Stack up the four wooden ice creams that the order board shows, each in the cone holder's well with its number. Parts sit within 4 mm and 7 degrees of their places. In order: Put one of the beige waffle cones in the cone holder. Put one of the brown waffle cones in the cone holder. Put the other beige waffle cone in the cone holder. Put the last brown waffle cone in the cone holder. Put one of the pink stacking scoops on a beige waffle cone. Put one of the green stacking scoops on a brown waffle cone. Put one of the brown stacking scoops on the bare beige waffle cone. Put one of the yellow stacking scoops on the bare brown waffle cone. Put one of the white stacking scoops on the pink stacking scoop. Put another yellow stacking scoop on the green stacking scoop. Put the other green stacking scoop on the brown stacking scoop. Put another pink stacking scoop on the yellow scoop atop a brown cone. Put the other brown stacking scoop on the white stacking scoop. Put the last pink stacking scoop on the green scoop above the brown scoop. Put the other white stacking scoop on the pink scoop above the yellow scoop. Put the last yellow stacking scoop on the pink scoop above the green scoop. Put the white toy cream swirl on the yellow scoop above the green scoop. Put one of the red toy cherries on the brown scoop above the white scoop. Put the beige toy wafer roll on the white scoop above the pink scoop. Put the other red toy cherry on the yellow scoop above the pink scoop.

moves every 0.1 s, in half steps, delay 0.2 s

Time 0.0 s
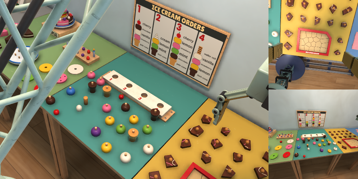C542 R590636355500600500576500435176e522458327

hold
R486504511
R464510526
R443516544
R424520556
R415524563
R412526566
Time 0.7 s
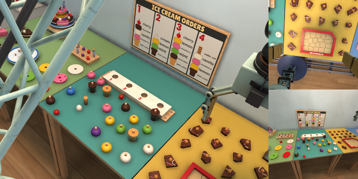C542 R581639361500600500576500435176e520458330

R412526566
R412526566
R412526563
R413528564
R413530564
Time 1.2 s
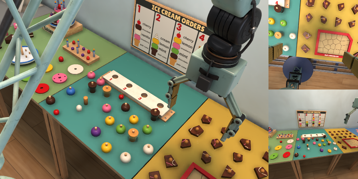C542 R558646379502600499576498435176e511458344

R413530564
R413530564
R413530564
R415534563
R418534561
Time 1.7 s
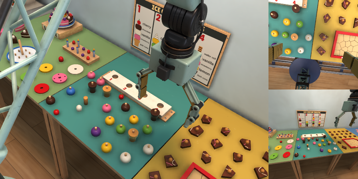C542 R535653396502600499576498435176e503460360

R433534551
R454530535
R475522517
R491508508
hold
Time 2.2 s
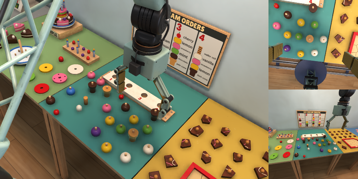C542 R518662409501600499576498435176e495466376

hold
R500506500501500502460
R500528503501498502460
R499556506500498500460
R499584511500500500460
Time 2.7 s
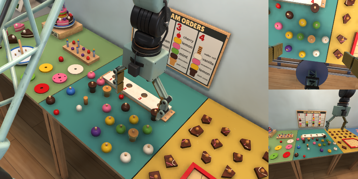C542 R517663409500600500576500435176e495467377

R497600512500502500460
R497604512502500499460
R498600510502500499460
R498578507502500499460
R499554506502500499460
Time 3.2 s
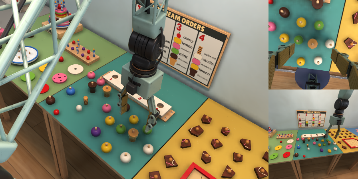C542 R517687412499600499576500435110e504484393

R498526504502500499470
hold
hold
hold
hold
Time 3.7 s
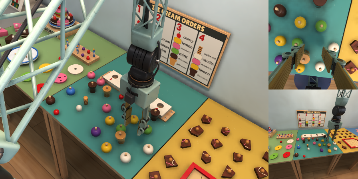C542 R516697413500600499576500435058e509495401

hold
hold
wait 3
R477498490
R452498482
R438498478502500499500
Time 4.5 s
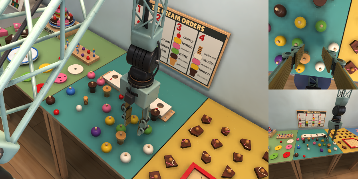C542 R516697413500600500576500435058e509495401

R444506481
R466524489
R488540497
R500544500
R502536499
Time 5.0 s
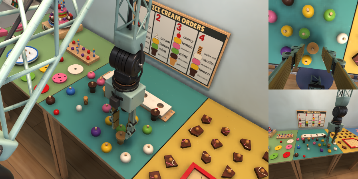C542 R504699409501600501576500435058e502496406

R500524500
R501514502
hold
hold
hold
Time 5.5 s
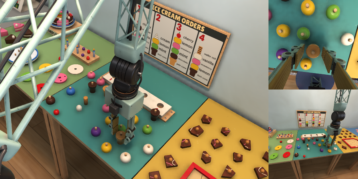C542 R504707409500600500576500435058e505504411

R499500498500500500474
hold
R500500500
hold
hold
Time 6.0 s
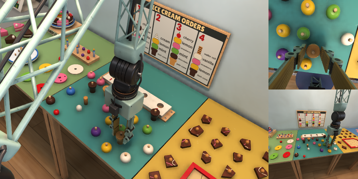C542 R504707409500600500576500435042e505505411

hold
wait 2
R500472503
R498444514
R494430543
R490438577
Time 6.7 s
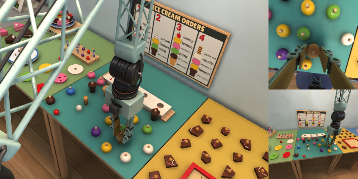C542 R504706409500600500576500435041e504503410

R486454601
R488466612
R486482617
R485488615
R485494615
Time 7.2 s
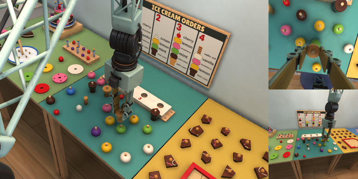C542 R502691429500600499576499435041e491491407

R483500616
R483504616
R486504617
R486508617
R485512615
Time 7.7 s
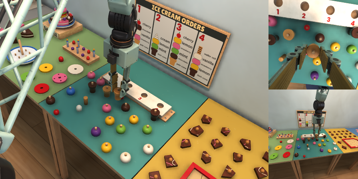C542 R498689459500600498576498435041e482497416

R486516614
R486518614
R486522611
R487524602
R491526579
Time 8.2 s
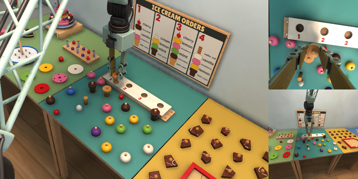C542 R495692490500600498576498435041e476510427

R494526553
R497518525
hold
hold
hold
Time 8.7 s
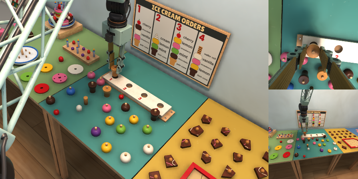C542 R492698508500600499576499435041e474523435

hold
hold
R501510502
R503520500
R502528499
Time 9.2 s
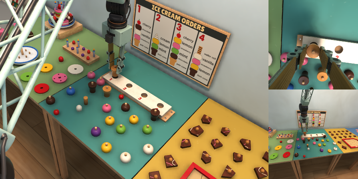C542 R492698508500600500576500435041e474522434

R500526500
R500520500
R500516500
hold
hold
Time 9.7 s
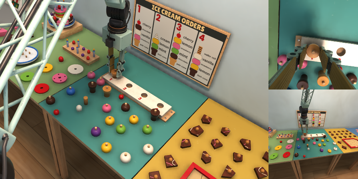C542 R493704508500600500576500435041e474527436

hold
R500500500500500500515
hold
hold
hold
R497488497
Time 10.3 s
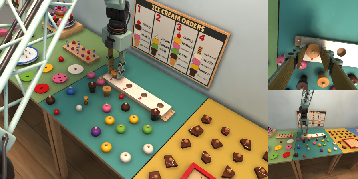C542 R493705508500600500576500435055e475528437

R492468493
R475454479
R451456458500500500503
R431466440
R423476433
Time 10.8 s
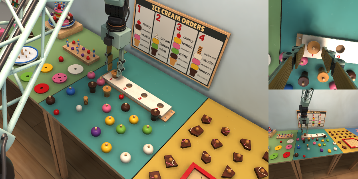C542 R490699506500600501576500435056e473522434

R423490433
R427500435
R439510446
R458518464
R478518482
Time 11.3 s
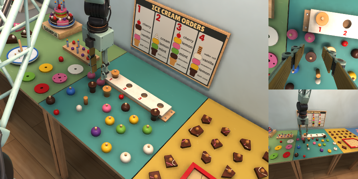C542 R471694489501600502576500435059e461508429

R494510492
R499502498
hold
hold
R503522500
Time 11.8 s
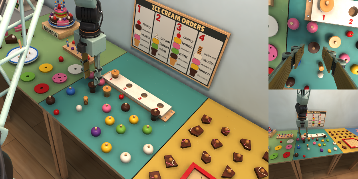C542 R465697484501600501576500435059e457508429

R506542501
R503548500
R502536499
R499520498
R500514500
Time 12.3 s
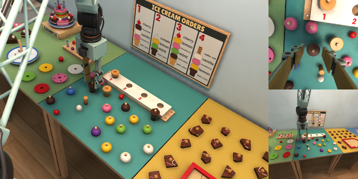C542 R466704484500600500576500435059e458513433

hold
hold
hold
R500500500500500500473
hold
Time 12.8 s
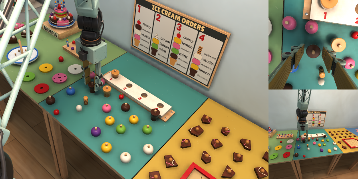C542 R466707484500600500576500435059e458516434

hold
hold
hold
hold
hold
hold
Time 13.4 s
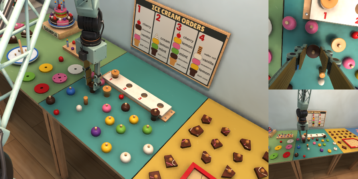C542 R466707484500600500576500435041e458516434

R503472500
R508442501
R532422505
R561426512498500501500
R589448515
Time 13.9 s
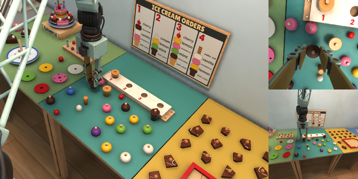C542 R467699484501600501576500435041e458511431

R605470519
R612498521
R613510519
R607522519
R599532518
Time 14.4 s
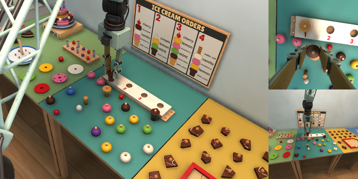C542 R492690489498600499576501435041e473507425

R572538514
R546534509
R520522502
hold
R500500500
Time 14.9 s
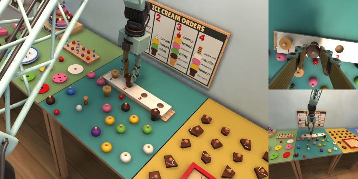C542 R511697492499600499576501435041e488517427

hold
R500502500
R500510500
R502518499
R502528499
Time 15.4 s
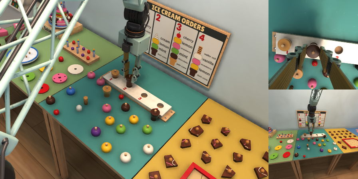C542 R512698492500600500576500435041e488517427

R500528500
R500522500
R500514500
hold
hold
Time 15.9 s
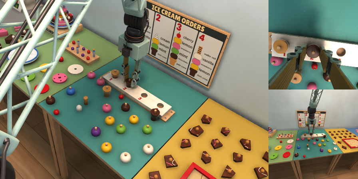C542 R512704492500600500576500435041e489522429

hold
R500502500500500500515
hold
hold
hold
R499488498
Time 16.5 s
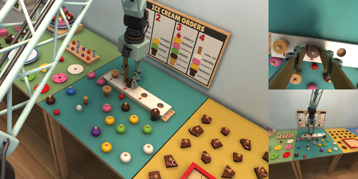C542 R512705492500600500576500435053e489522430

R496470498
R478456489
R450454476
R427464464
R419476460
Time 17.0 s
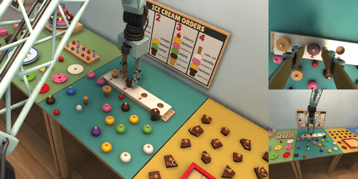C542 R510699491500600501576500435056e487518428

R419490460
R423500462
R438508470
R458518480
R478518489
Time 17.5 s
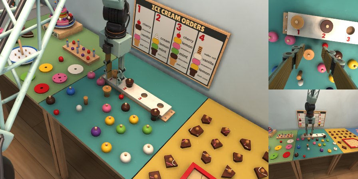C542 R490694481501600501576500435056e474506425

hold
hold
hold
hold
R500522500
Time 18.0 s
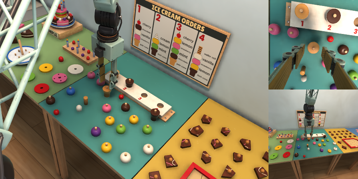C542 R484697478500600500576500435056e471507426

R500542500
R500548500
R500536500
R501522502
R500514500
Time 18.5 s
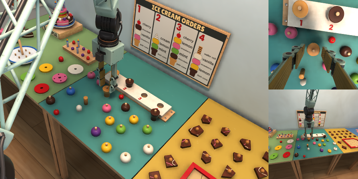C542 R484704478500600500576500435056e472512429

R500504500
R500500500
hold
R500500500500500500476
hold
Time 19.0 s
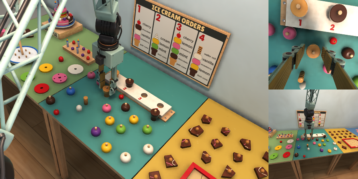C542 R484707478500600500576500435056e473515431

hold
hold
hold
hold
hold
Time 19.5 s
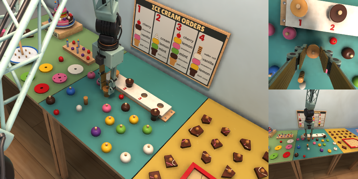C542 R484707478500600500576500435041e473515431

hold
R503476500
R512450498
R542438497
R574448497
R597464496
R604476496
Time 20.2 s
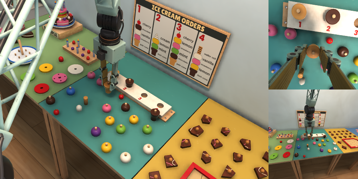C542 R488699478501600501576500435041e474508427

R606490495
R606500495
R602508495
R593516497
R569522496
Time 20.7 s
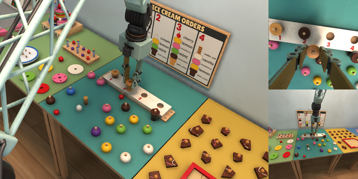C542 R515693477498600500576501435041e492508420

R544524498
R520516499
hold
hold
hold
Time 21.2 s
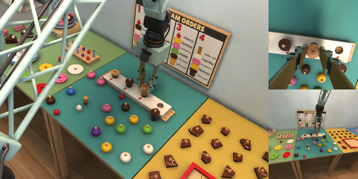C542 R531698476499600500576501435041e503514419

R500510500
R502520499
R502528499
R499528498
R497522500
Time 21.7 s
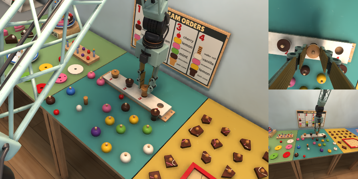C542 R531700476500600500576500435041e503515420

R500516500
hold
R500502500
hold
hold
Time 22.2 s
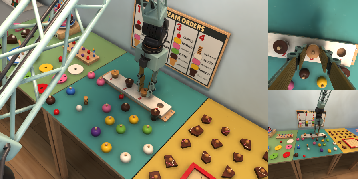C542 R531705476500600500576500435041e504519421

R500502500500500500515
hold
hold
hold
hold
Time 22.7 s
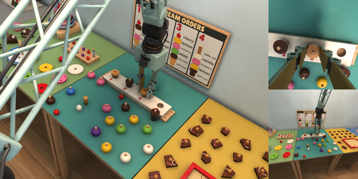C542 R531705476500600500576500435042e504519421

hold
R500486500
R500460500
R506436485
R516428456500500500503
